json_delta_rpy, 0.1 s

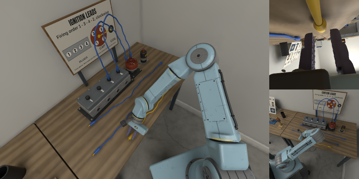R 356 263 29, -40 59 -70, -83 -56 -1, 22. Base. Camera 123 258 711, 60 -13 -79, -29 -95 -6

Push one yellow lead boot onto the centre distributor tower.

{"arm": {"position": {"x": -0.1, "y": 0.6, "z": -4.2}}}
